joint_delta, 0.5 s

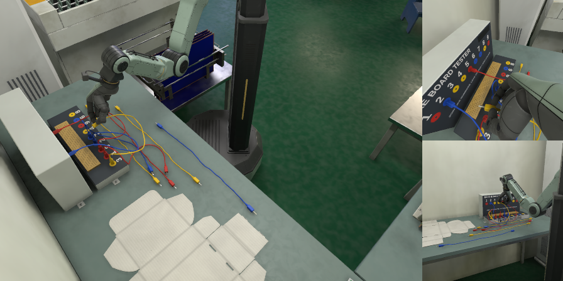R joints -58 30 100 -17 -107 107, 458 525 941, 3 64 -77, 67 -58 -46, 0, tips 21 42 128, 24 69 131, 8 54 75, -14 52 68. Torso joints 595. Base. Camera 28 1259 1761, 1 -63 -78, -100 -2 0

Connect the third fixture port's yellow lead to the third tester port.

R514608261498564651501t506530481i507471479m500499501r500500500 B500500500
